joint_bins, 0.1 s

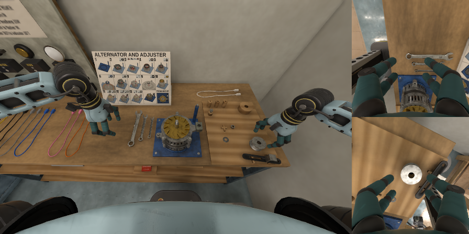R joints 96 92 -107 119 -96 80 6, 368 -398 92, -1 0 -100, -93 -37 1, 64, tips 19 -40 131, 19 40 131, -19 40 131, -19 -40 131. L joints 108 72 -108 128 -86 86 54, 379 258 164, 1 0 -100, 100 0 1, 55, tips 19 35 132, 19 -36 131, -19 -35 131, -19 35 131. Torso joints 740. Base. Head 0 54. Camera 125 0 578, 58 0 -81, 0 -100 0

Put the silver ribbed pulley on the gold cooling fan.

126 127 127 127 127 125 128 148 128 128 128 128 128 128 128 128 128 128 128 128 128 128 128 128 128 128 128 125 128 128 128 128 128 128 128 128 128 128 128 128 128 128 128 128 128 128
